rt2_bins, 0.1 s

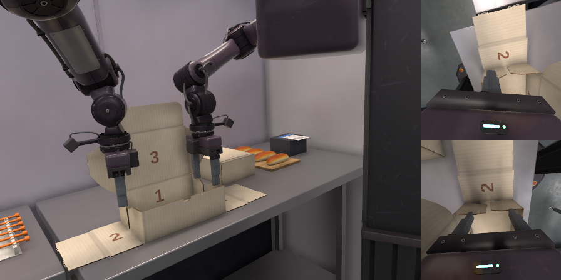R 350 -38 88, 0 0 -100, -91 42 0, 81. L 422 212 105, 0 0 -100, 75 -66 0, 0. Base. Camera -93 692 367, 49 -85 -20, -87 -49 -7

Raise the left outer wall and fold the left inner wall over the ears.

0 128 128 128 128 128 128 66 137 138 125 128 128 101 255 128 128 128
